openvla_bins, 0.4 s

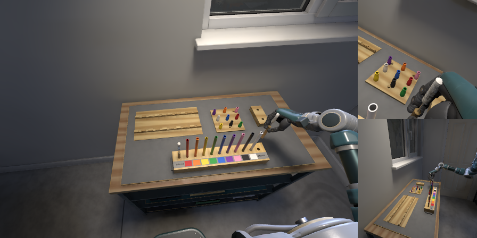R 377 36 670, -28 57 77, -18 -82 54, 3, tips 15 36 124, 23 53 125, 6 56 125, -10 42 58, -22 41 52. Base. Head -10 52. Camera 716, 0 -61 -79

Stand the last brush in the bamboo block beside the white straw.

119 160 122 128 113 104 0 128 128 128 128 128 128 128 128 128 128 128 128 128 128 128 128 128 128 128 128
